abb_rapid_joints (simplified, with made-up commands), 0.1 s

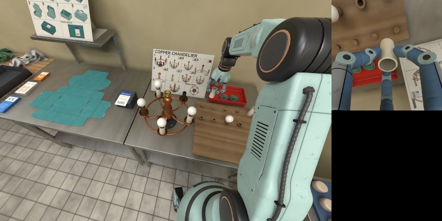R joints 12 30 85 1 60 -40, 536 -117 1039, -1 0 -100, 89 45 -1, 24, tips 0 -18 146, 18 10 146, -18 10 147. Torso joints 304. Base. Head -4 54. Camera 43 205 1547, 59 -4 -81, -7 -100 0
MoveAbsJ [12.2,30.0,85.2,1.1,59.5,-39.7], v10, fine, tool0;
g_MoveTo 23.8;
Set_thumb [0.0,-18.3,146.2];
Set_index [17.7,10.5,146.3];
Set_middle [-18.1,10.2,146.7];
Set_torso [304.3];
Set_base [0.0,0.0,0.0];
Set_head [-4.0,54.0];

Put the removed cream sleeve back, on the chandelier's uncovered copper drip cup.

MoveAbsJ [8.3,27.3,83.7,0.6,63.6,-39.5], v300, fine, tool0;
g_MoveTo 8.8;
Set_thumb [0.0,-7.6,141.2];
Set_index [3.7,1.6,139.1];
Set_middle [-3.7,1.7,139.3];
Set_base [-0.1,0.0,0.0];
